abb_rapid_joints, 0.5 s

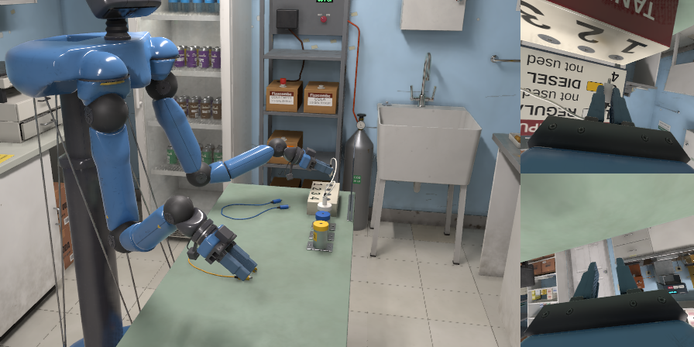R joints 36 2 127 20 -76 -19, 520 -439 159, 81 -17 -57, 21 98 0, 34. L joints 27 14 97 18 -47 -19, 665 452 123, 89 19 -41, -21 98 0, 15. Torso joints 614. Base. Camera 751 -1561 815, -17 93 -34, 98 18 1
T_ROB_R: MoveAbsJ [35.6,1.7,126.9,20.0,-76.3,-18.9], vmax, fine, tool0;
T_ROB_R: g_MoveTo 33.6;
T_ROB_L: MoveAbsJ [26.7,13.7,97.4,18.3,-47.4,-19.0], vmax, fine, tool0;
T_ROB_L: g_MoveTo 14.6;
Set_torso [614.3];
Set_base [0.0,0.0,0.0];

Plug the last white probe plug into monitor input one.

T_ROB_L: MoveAbsJ [26.7,13.6,96.6,18.5,-46.6,-19.2], vmax, fine, tool0;
T_ROB_L: g_MoveTo 0.0;
Set_base [0.1,-0.1,0.0];
